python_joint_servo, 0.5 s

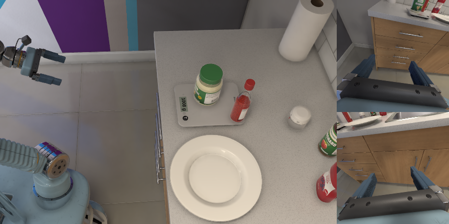R joints 0 -45 -2 123 19 48 133, 325 -252 864, 81 40 -42, 45 -89 2, 94. L joints 61 -50 -31 106 40 88 99, 84 437 891, 89 15 -43, 17 -99 0, 94. Torso joints 175. Camera 543 -318 1896, -4 54 -84, 99 15 5
right.servo_j([0.008, -0.789, -0.037, 2.147, 0.339, 0.833, 2.321])
right.gripper.move(0.094)
left.servo_j([1.070, -0.875, -0.545, 1.850, 0.693, 1.544, 1.721])
left.gripper.move(0.094)
torso.move(0.175)

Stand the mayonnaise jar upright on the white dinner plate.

right.servo_j([0.008, -0.787, -0.034, 2.141, 0.338, 0.837, 2.326])
left.servo_j([1.070, -0.872, -0.544, 1.841, 0.694, 1.548, 1.726])
torso.move(0.228)
